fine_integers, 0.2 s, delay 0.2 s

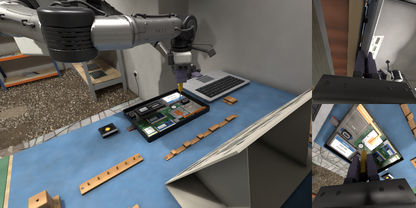R 582 -103 150, 0 0 -100, 27 -96 0, 16. L 639 231 12, 75 -66 0, 0 0 100, 5. Base. Camera 659 -672 406, -26 80 -54, 96 26 -7
58184,-10329,15040,-31116,-4319,20,1608,63903,23105,1228,14682,6673,6667,461,0,0,0

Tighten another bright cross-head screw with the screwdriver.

59117,-11074,15133,-25885,-17794,9,0,63921,23104,1244,14667,6638,6688,0,-7,13,-3
